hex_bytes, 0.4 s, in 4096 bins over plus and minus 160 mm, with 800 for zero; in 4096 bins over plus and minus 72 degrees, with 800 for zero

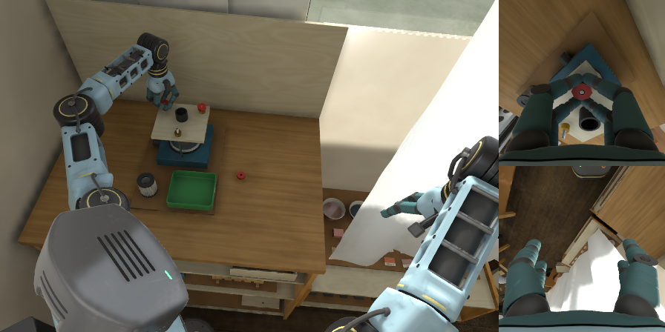R 342 577 252, 0 100 0, -51 0 86, 112, tips 19 -66 131, 19 66 131, -19 66 131, -19 -66 131. L -238 853 830, 0 100 0, 71 0 70, 0, tips 20 8 129, 19 -6 129, -19 -6 129, -19 4 128. Base. Camera 1052, 4 82 57, 100 -5 0

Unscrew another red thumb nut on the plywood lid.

8008008008008008000008008008008008008008008008008008008007FE7FA7FF8057FDC9AD1C7F382680E8007B28118007AE80E80083D813800800800
